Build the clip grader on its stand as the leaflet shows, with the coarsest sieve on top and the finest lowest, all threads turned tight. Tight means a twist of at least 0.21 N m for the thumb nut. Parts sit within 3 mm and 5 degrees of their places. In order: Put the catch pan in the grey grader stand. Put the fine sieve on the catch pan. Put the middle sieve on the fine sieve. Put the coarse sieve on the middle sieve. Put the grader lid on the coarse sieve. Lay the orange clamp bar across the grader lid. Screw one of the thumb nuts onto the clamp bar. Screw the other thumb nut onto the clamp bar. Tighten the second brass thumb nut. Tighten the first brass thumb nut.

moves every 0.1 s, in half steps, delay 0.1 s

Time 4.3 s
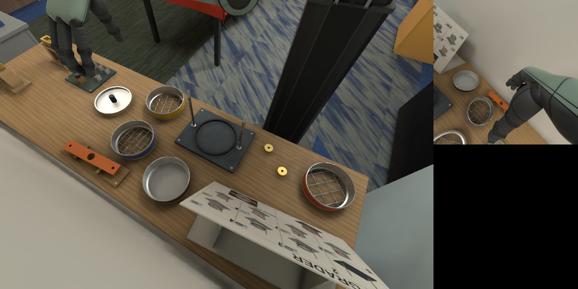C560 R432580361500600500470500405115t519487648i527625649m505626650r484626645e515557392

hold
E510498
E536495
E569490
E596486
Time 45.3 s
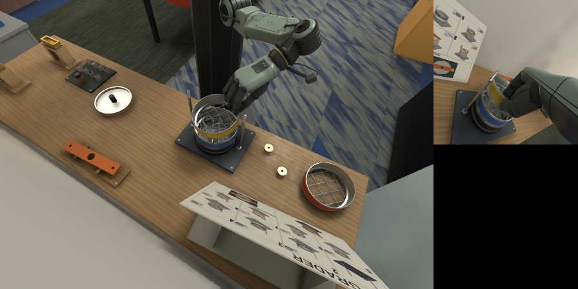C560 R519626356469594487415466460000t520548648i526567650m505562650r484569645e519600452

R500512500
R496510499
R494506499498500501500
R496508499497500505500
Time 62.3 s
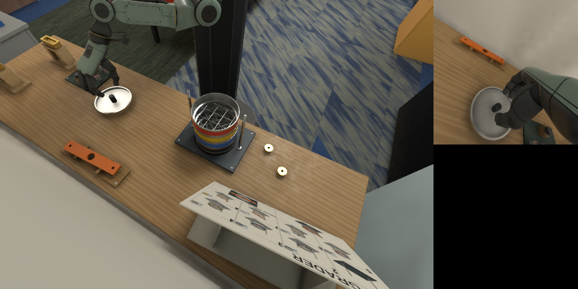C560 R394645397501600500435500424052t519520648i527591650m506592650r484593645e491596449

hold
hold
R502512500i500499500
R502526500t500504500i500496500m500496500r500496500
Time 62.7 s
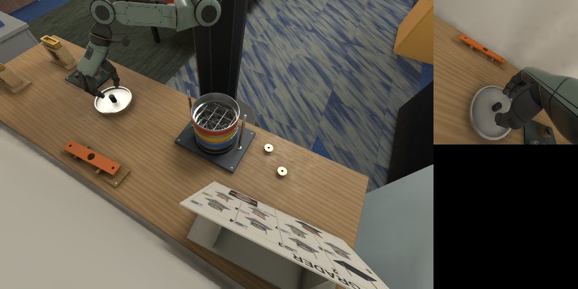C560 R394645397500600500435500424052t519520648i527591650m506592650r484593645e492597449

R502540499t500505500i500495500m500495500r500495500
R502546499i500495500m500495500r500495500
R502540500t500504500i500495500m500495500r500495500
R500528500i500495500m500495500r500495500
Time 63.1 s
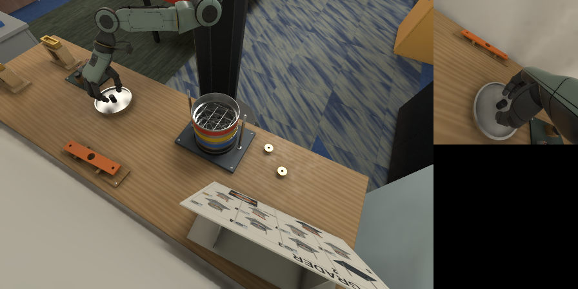C560 R395655397501600500435500424042t519525648i527586650m506587650r484587645e492597449

R500516500t500503500i500495500m500495500r500495500
Rt500503500i500495500m500495500r500495500
Rt500504500i500495500m500495500r500495500
Rt500504500i500495500m500495500r500495500
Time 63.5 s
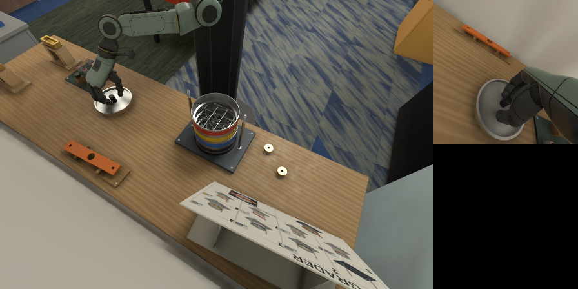C560 R395658397500600500435500424032t520528648i527579650m506580650r484580645e492597449

Rt500504500i501494500m500495500r500495500
Rt500504500i500499500m500495500r500495500
Rt500504500i500501500m500495500r500495500
Rt500504500m499500500r500495500
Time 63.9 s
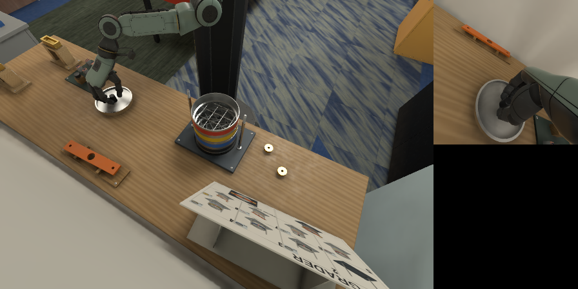C560 R395657397500600500435500424022t520533648i527575650m506574650r484574645e492597449

Rt500504500m500501500r500495500
Rt500504500r500495500
Rt500504500r500495500
Rt499504500r500495500
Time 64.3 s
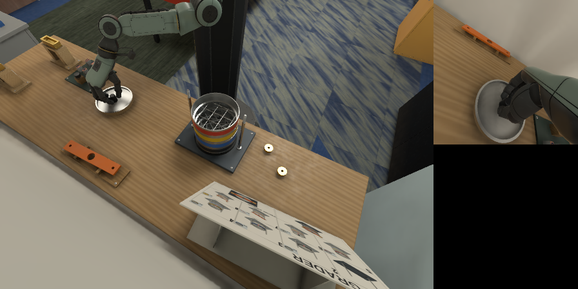C560 R395658397500600500435500424019t520537649i527576650m505575650r484568645e492597449

Rt500502499i500497499m500499499r500503500
Rt500508497i500494498m500497498r500504500
Rt501514495i500490497m500495498
R500498500t501514496
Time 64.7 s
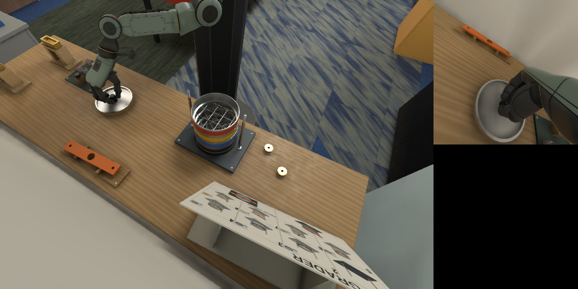C560 R395658397500600500435500424015t520540648i527574649m505574649r484568645e492597449

R500490500m500495499
R500480500t501510497i500495499m500496499
R500470500
R500462500i499494498
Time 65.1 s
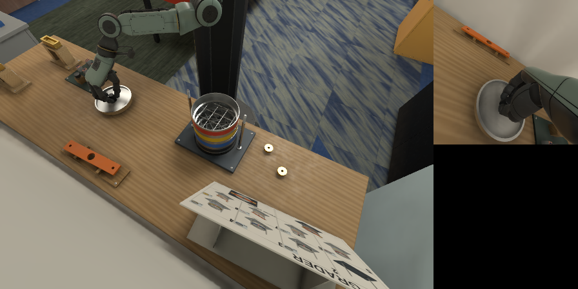C560 R395655397500600500435500424013t520542648i528573650m505574650r484569646e493597449

R500464500m501495498
R500474500t501511497i499492498m501494498
Rt501513496
Rt501514495i500491497m500494497
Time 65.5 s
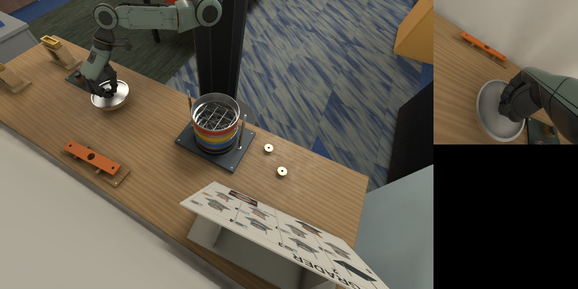C560 R395648397500600500435500424012t520542648i527573650m505574650r484569646e492597449

hold
hold
R509490496
R519480490
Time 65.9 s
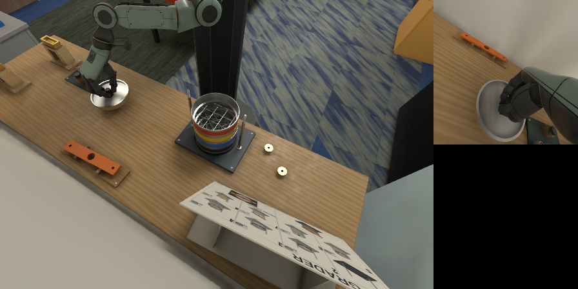C560 R395648397500600500435500424012t520542647i528572649m505574650r484569646e493597449

R535468481
R549456472
R562444463
R569436459502500499500
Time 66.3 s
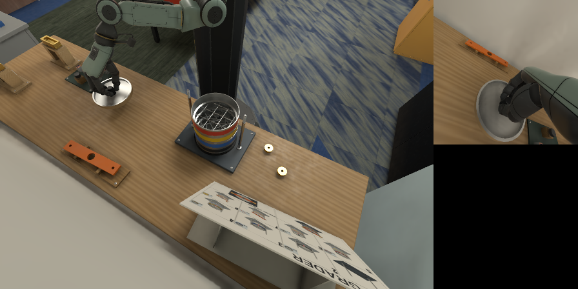C560 R404640392500600500435500424012t520542647i528572649m505574650r484569646e499598450

R573436459
R573436457
R573438457
R575438458
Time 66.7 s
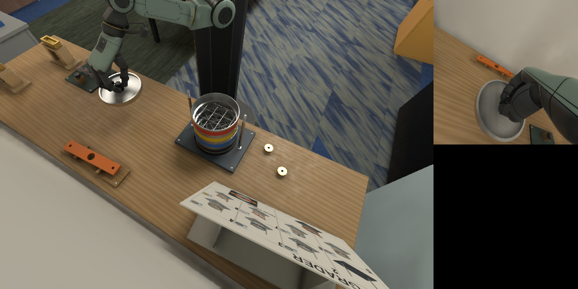C560 R420626383500600501435501424012t520542647i528572649m505574649r484569646e506599450

R577440458501498496500
R578440456
R578444456
R582448457502500499500
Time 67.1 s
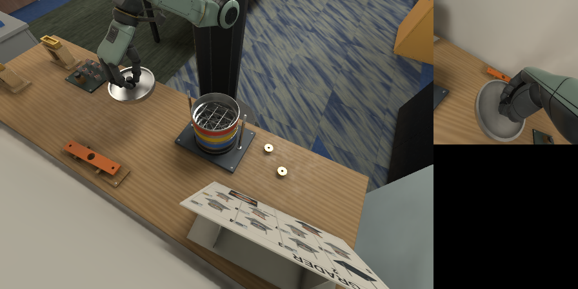C560 R435614375501600501435501424012t520542647i528572649m505574649r484569646e507599449

R586452456
R588456457501498496500
R591462460
R593468460
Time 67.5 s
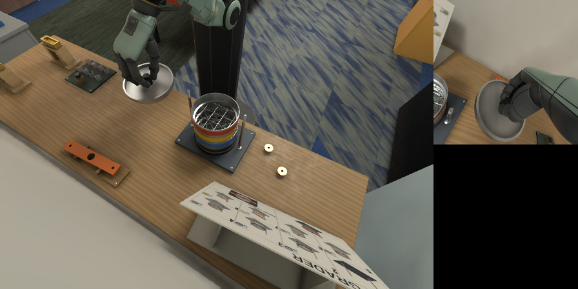C560 R454604366501600503435502424012t520542647i528572649m505574649r484569646e508599446

R595476460500500498500
R597482461
R599490463t500513496m501493497
R600498466
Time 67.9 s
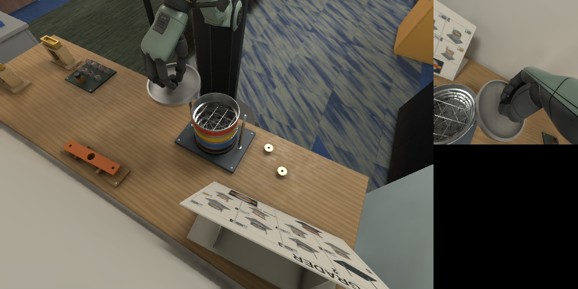C560 R475598357501600503435503424012t520542647i528572649m505574649r484569646e511599441

R597508471503498497500
R589520478
R564536488501500496500
R537550500503500497500
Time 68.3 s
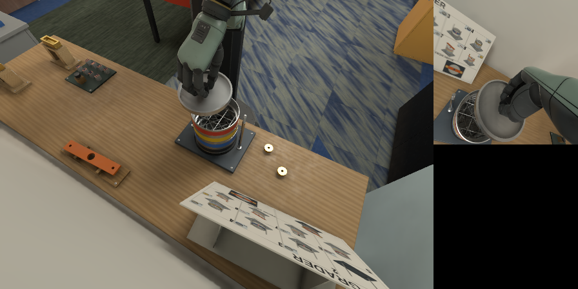C560 R499602351502600504436505424012t520542648i528572649m505574649r484569646e516599441

R516546504
R502532500
R498516500499500498500
hold
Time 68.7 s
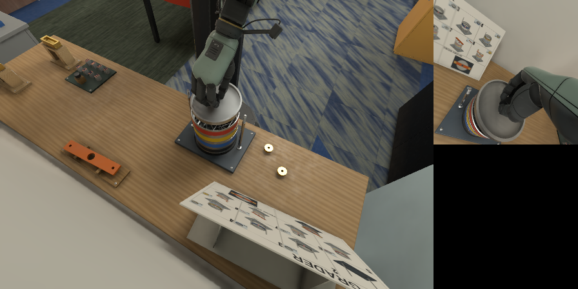C560 R502610351503600506436506424012t520542648i528572649m505574649r484569646e516599445

hold
hold
R496500501
R493504503502500499500
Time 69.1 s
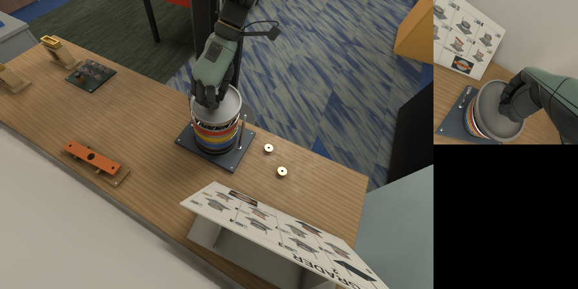C560 R502611351504600505436506424012t520542648i528572649m505574649r484569646e516599446

R496506501
R498506500
R500508500
R500510500
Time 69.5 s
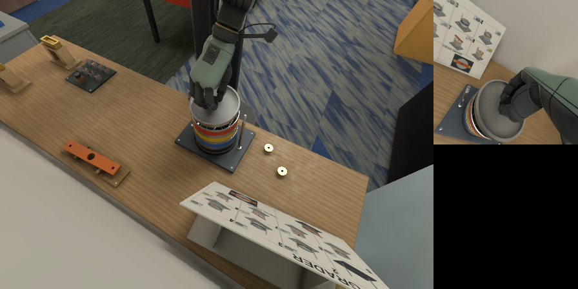C560 R501613351505600506436508424012t520542648i528572649m505574649r484569646e516599446

R497508497
R495506495
R497506497497500503500
R500508500492500506500
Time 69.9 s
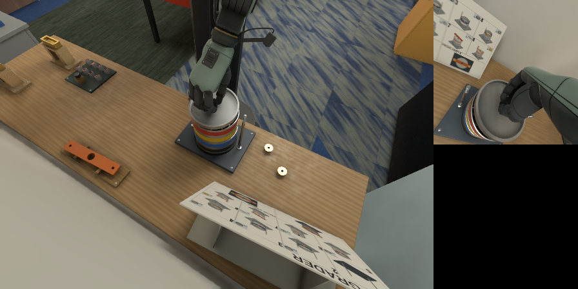C560 R500614350504600506436507424012t520541648i528572649m505573649r484569646e516599446

R503510505490500508500
R503508505490500508500
R503508505492500506500
R505506503495500505500
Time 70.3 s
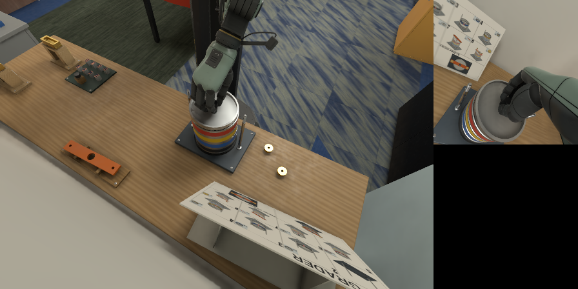C560 R501616351498600499436498424012t520541648i528572649m505573649r484569646e516600454

R505506503
R503508503
hold
R500500500498500500500
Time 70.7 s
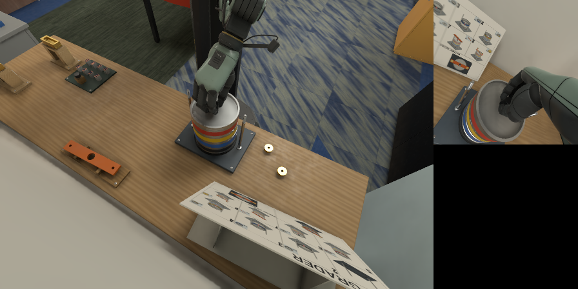C560 R502618351497600498435496424012t520542648i528572649m505574649r484569646e516600456

hold
hold
R504500499
R507500497
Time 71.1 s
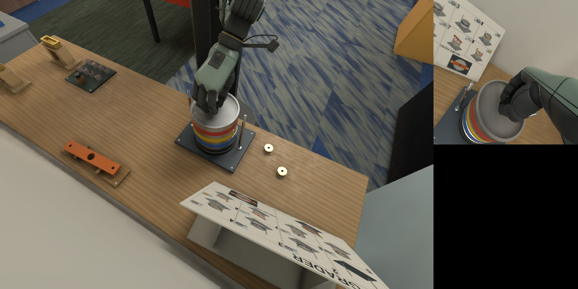C560 R502618351497600497435496424012t520542648i528572649m505574649r484569646e516600456

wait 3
R500500500
hold
Rt501513496i498491497
hold
hold
R498498500t501507498i500496499m500496499
Rt501500500i501500500m500499500
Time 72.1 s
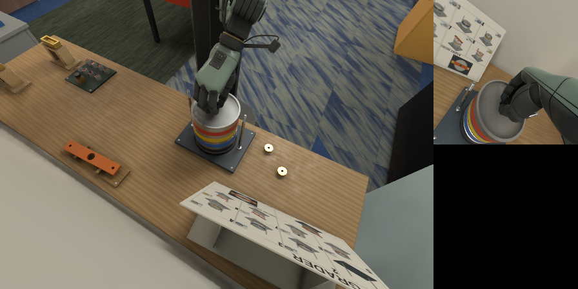C560 R502618351497600497436496424012t519542648i527572649m505574649r484569646e516600456

Rt500499500i501500500m500501500r500501500
R500498500i500501500
Rt500499500m500501500r500502500
R500498500i500501500m500501500r500502500
R500486500t500495500i500505500m500505500r500505500
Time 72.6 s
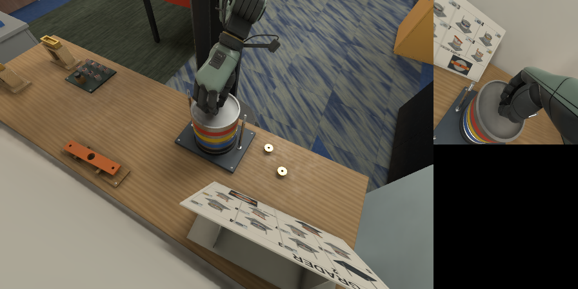C560 R502617351497600497436496424016t519539648i528574649m505576650r484571646e516600456

R498474501t500490500i500511500m500509499r500510500
R494460501t500488500i500513500m500511499r500510500
R482454500t500487500i500512500m500511500r500511500
R451464497502496499500t500488501i500511501m500510501r500512500
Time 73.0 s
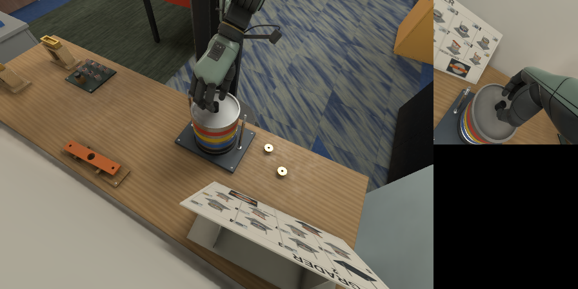C560 R501610351497600497436495424039t519528648i528586650m505586649r484581646e516600453

R422480492502494499500t500489501i500509501m500509501r500513500
R405500486502492499500r500510500
R400516481502492500500r500506500
R399528477500494500500
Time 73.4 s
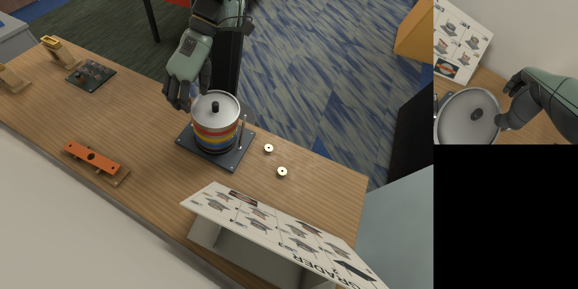C560 R480608348499600499440498420062t519516649i528597651m505597650r484596646e513599445

R401534475500494500500
R401538477500494502500
R401538477500496502500
R403540477500496502500
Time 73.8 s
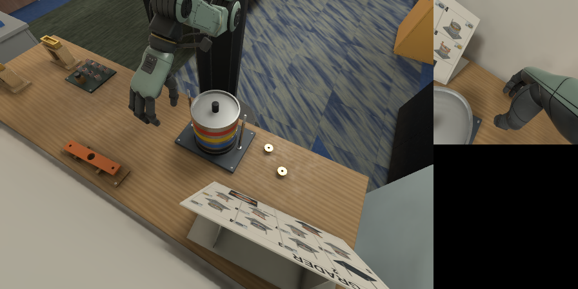C560 R461615343499600499444499417062t519515649i528597651m505597650r484597646e509598440

R405542478498494501500
R404542480498494501500
R404542482500496502500
R404544482500496502500
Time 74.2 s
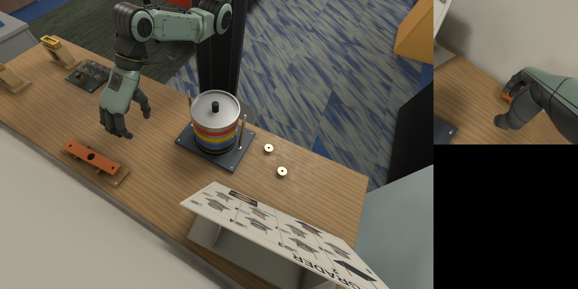C560 R436626338500600500448500415062t519515649i528597651m505597650r484597646e497595432

R404542480500494502500
R402542479500494502500
R404540480500494502500
R409538483
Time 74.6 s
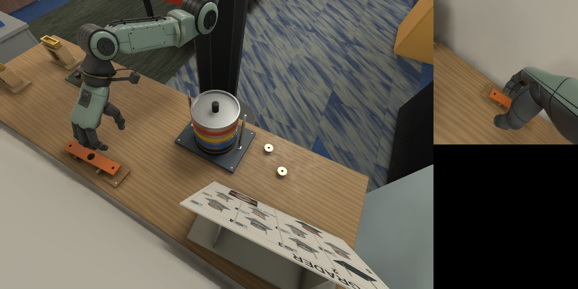C560 R414635333500600500452500412062t519515649i528597651m505597650r484597646e484589423

R414536482498496501500
R424536484498496501500
R435536487500496502500
R449536488
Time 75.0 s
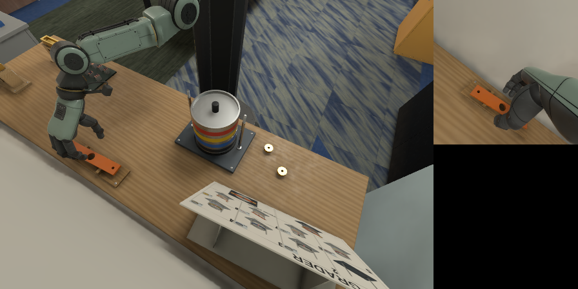C560 R398642331501600500455500411062t519515649i528597651m505597650r484597646e473582418

R469532491
R487526495
R499514498
hold
